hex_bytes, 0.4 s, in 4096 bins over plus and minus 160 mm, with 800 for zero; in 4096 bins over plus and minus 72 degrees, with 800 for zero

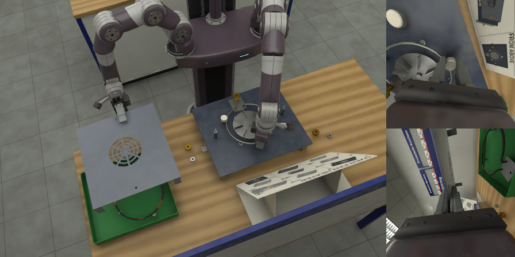R -343 1064 672, 33 -6 -94, 2 100 -5, 8. L 184 1168 616, 0 100 0, -33 0 -94, 27. Base. Camera 1277, -6 86 51, 100 7 0

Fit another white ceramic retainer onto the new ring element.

800800800800800800FFF7FF7FB7FE800800800922800800800
